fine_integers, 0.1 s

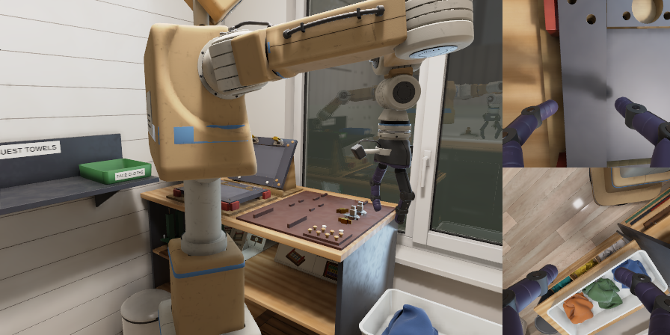R 323 -329 1092, 0 0 -100, 17 99 0, 61, tips 0 -39 146, 0 38 147. L 136 766 929, 19 3 -98, 51 -86 8, 61, tips 0 39 146, 0 -39 147. Base. Camera -159 -851 1310, 33 93 -19, 94 -33 0
32299,-32941,109200,-2667,-31293,32,6084,0,-3894,14630,0,3849,14692,13612,76560,92909,29879,8371,3029,6102,0,3894,14573,0,-3868,14673,0,0,0

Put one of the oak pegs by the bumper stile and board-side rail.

32303,-32960,109191,-2665,-31285,0,6063,0,-3895,14633,0,3875,14694,13711,74051,94629,29911,7965,3123,3798,0,2694,14573,0,-2750,14669,1,-1,0
